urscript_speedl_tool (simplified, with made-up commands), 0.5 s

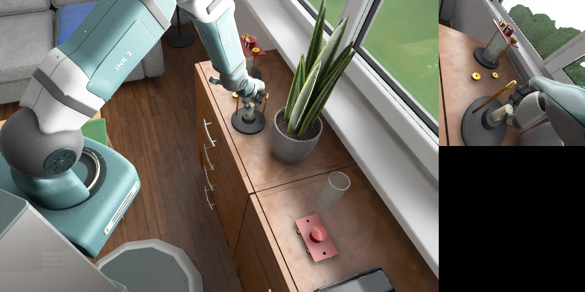R 133 723 709, 7 100 0, 66 -5 75, 14, tips 16 31 124, 22 62 125, 4 58 125. Base. Camera 810, 3 80 59, 100 -3 0

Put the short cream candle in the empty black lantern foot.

speedl(in_tool([0.000, 0.000, 0.000, 0.00, 0.00, 0.00]), a=5)
rq_move(181)
set_thumb([-0.004, -0.040, 0.006])
set_index([0.002, 0.038, 0.006])
set_middle([0.000, 0.024, 0.001])
set_base([0.000, 0.000, 0.000])
